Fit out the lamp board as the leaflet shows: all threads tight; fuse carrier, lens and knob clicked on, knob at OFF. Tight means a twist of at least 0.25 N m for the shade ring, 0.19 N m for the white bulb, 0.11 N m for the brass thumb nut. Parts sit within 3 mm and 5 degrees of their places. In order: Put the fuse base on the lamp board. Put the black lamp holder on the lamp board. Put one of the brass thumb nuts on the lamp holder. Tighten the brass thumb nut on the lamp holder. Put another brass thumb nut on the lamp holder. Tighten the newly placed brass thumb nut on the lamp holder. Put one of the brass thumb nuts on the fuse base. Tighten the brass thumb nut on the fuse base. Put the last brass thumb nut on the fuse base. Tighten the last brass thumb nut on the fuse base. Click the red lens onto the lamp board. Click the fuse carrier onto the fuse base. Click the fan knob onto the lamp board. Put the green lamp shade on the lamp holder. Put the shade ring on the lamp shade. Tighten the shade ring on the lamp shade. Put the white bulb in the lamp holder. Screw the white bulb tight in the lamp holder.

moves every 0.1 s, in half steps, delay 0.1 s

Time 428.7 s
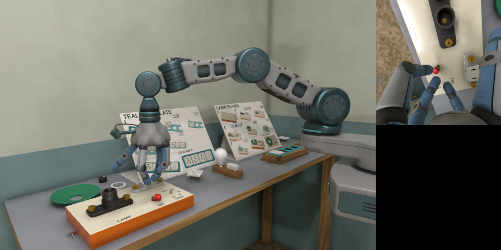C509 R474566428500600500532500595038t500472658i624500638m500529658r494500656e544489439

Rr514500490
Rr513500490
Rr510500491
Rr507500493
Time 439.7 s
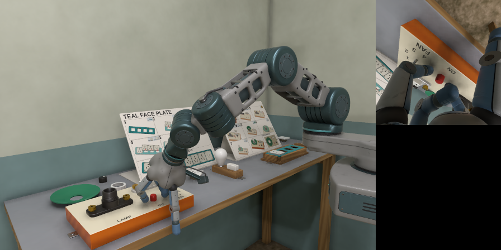C509 R476580428465582545418496443041t500473658i624500638m500533658r524500598e554491418

Rt500497502
Rt500497501
Rt500496500
R500502502t500496499
R500490502
R500478502t500498499
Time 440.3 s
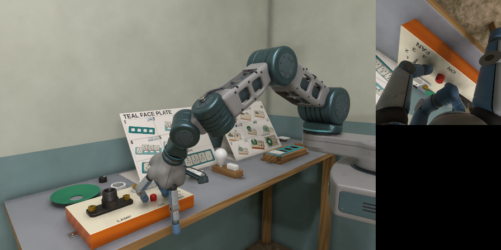C509 R476580428465582545418496443044t500470658i624500638m500533658r524500598e554491418

R505470506t500502500
R511474511e515488512
R522486520
R529498525t500501500
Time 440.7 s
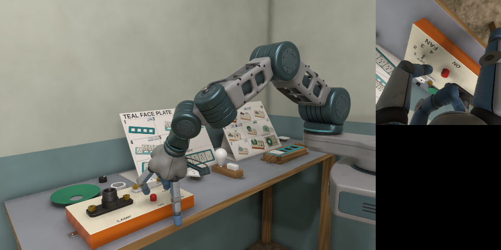C509 R478575429465582545418496443044t500471657i624500638m500533658r524500598e556488419

R520504518t500501500
R507508505
R500506500
hold
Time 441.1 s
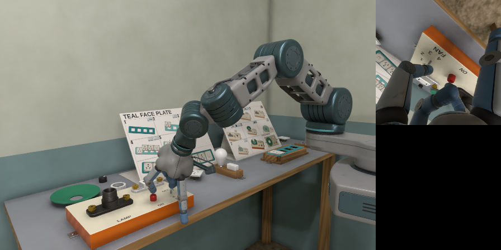C509 R481575432465582545418496443043t500471657i624500638m500533658r524500598e560487422

Rm500500499
hold
R500502500
R500504500
R500508500
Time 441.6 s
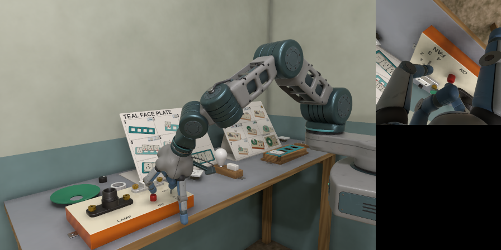C509 R481576432465582545418496443042t500472657i624500638m500533657r524500598e559487422

R500510500m500500501
R500512500m500501502
R502516502
R502518502m500503503
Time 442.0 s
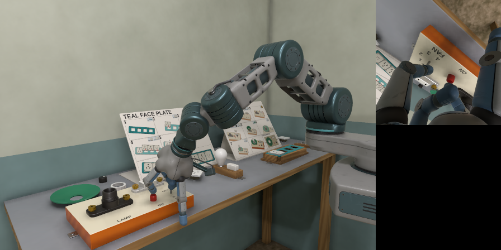C509 R481576432464582545418495443040t500472657i624500638m500531656r524500598e559487422

R502520502m500505503
R502522502m500506503
Rm500509503
Rm500511503
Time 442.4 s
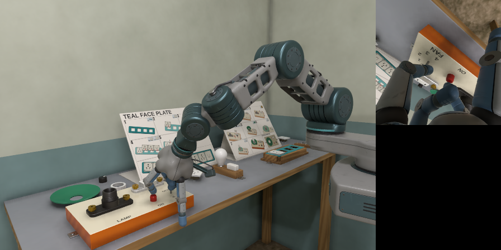C509 R481576432463581544418493443039t500472657i624500638m500530657r524500598e560488422

Rm500512503
Rm500513503
Rm500512503
Rm500510503
R500516502m500508503
R502502502m500505503
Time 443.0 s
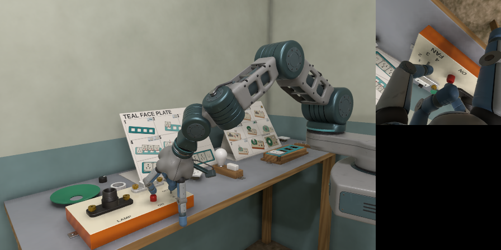C509 R481577432462581544418493443041t500472657i624500638m500532655r524500598e560488422

R502486502m500502503
R500464500m500500502
R500450500500500496500m500499501
R501452506491500491500m500499500
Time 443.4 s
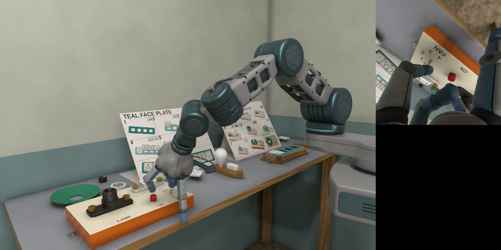C509 R481573432464582545418495443044t500472657i624500638m500534658r524500598e560485423

R501462514480500484500m500499499
R504464520476500478500
R506464517474500479500
R503466514474500479500
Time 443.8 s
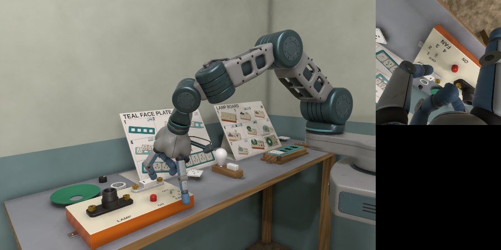C509 R482564434473590535418497443042t500472657i624500638m500533658r524500598e561480429

R504468516476500480500
R501480512485500488500
hold
R500500498498500498500
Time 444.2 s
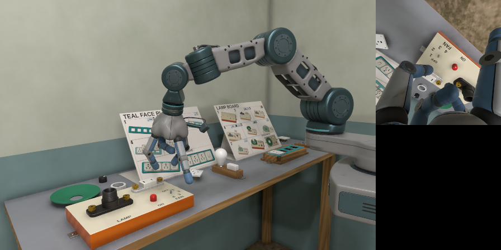C509 R483558437485597520418499443042t500472657i624500638m500532657r524500598e560477437

hold
hold
Rt500499500m500501500r500500501
Rt500491503i496500504m500509503r494500516
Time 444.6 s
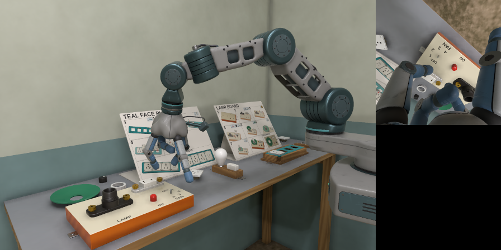C509 R483558437485597519418499443042t500472657i624500638m500532657r524500598e560477437

Rt500470507i486500511m500527506r471500549
Rt500454504i477500516m500548503r416500562
Rt500454499i474500515m500549498r400500545
Rt500466494i481500510m500533495r419500517
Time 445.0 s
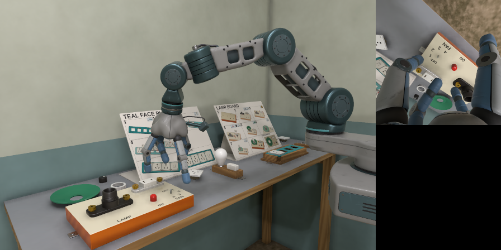C509 R483558437485597519418499443113t500434664i608500650m500566663r479500656e560477437

Rt500480495m500519495r455500498
Rt500490497m500509497r474500493
hold
R504500504500500502500t500505499i493500500m500495499r498500497
